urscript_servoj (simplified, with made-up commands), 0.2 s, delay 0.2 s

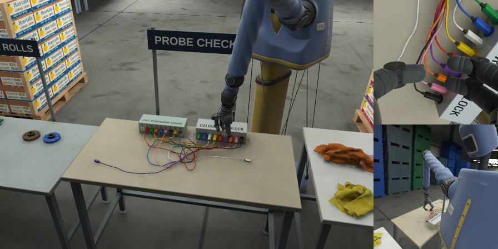R joints -22 123 -72 113 -4 15 -57, 85 -812 141, -20 11 -97, -88 41 23, 24, tips 0 -24 158, 15 23 160, -15 23 160. Torso joints 907. Base. Camera 1023 -1943 1123, -62 57 -54, 68 73 0
servoj([-0.3863, 2.1384, -1.2540, 1.9789, -0.0663, 0.2561, -0.9873])
rq_move(215)
set_thumb([0.000, -0.024, 0.158])
set_index([0.015, 0.023, 0.160])
set_middle([-0.015, 0.023, 0.160])
set_torso([0.907])
set_base([0.000, 0.000, 0.0000])

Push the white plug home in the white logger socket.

servoj([-0.3041, 2.0774, -1.1705, 2.0049, -0.1188, 0.1398, -0.6757])
set_thumb([0.000, -0.024, 0.159])
set_base([0.000, 0.000, -0.0003])
